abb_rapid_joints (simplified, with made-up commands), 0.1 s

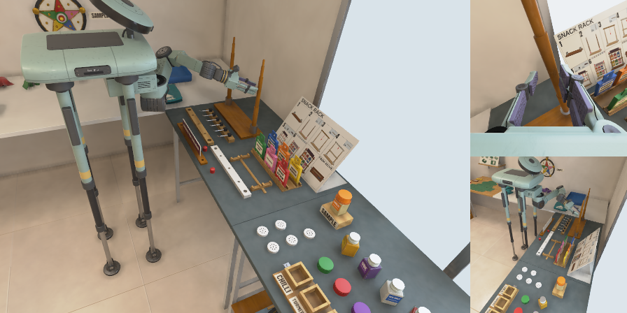R joints -69 100 65 143 129 64 -55, 711 -98 1089, 90 -30 -32, -39 -87 -28, 40. Torso joints 617. Base. Camera -57 -1323 1772, 39 68 -62, 89 -44 9
MoveAbsJ [-68.6,99.9,65.3,142.7,129.5,63.7,-55.0], v10, fine, tool0;
g_MoveTo 39.7;
Set_torso [617.2];
Set_base [0.0,0.0,0.0];

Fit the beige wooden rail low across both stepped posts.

MoveAbsJ [-73.8,100.1,65.5,141.0,120.9,54.3,-40.6], v300, fine, tool0;
Set_base [-0.1,-0.1,0.0];
